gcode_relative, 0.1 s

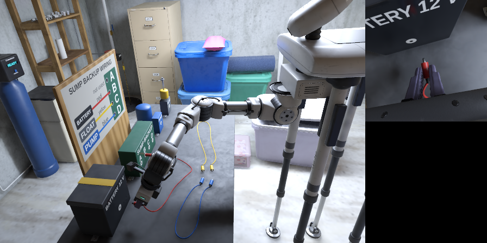R 839 352 67, 46 -10 -88, -20 -98 0, 13. Base. Camera 618 986 776, 5 -86 -51, -100 -2 -7

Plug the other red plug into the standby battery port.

G91 G1 X4.5 Y2.8 Z-2.5 A-0.3 B0.3 C0.7 S0.2
